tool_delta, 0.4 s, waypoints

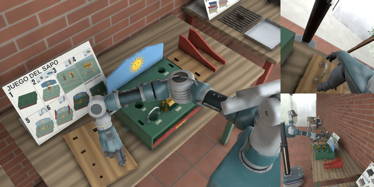R -108 1081 594, 0 100 0, 46 0 -89, 87, tips 15 -4 125, 24 98 126, 7 98 126, -10 40 66, -22 39 59. Base. Camera 1152, -1 77 64, 100 1 0

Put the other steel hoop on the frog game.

R501500524500500500501t500500500i500500500m500501500r500500500l500500500 B500500500
